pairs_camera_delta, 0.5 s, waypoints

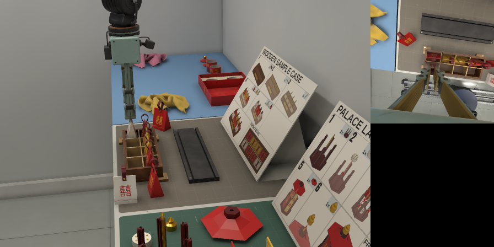R -170 -39 1441, 2 92 40, 15 39 -91, 10. Camera 651, -3 -92 -40

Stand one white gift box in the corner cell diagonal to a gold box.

position x=+1 y=+13 z=+6 rotation rx=+0.2 ry=+0.1 rz=-0.1 grip=-1
